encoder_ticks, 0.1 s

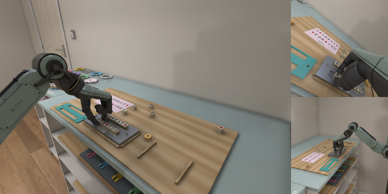R joints -57 -2 128 -4 -89 4, 323 379 905, 2 0 -100, 63 78 1, 5, tips 20 38 149, 21 73 150, 8 53 84, -13 50 75. Torso joints 656. Base. Camera 558 -117 1220, -9 91 -40, 100 10 -1
1399,2030,3503,1998,1036,2096,5,20,38,149,21,73,150,8,53,84,-13,50,75,656,0,0,2048

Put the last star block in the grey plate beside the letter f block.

1400,2030,3503,1998,1036,2096,9,20,35,149,20,76,150,8,53,84,-13,50,75,656,0,0,2048
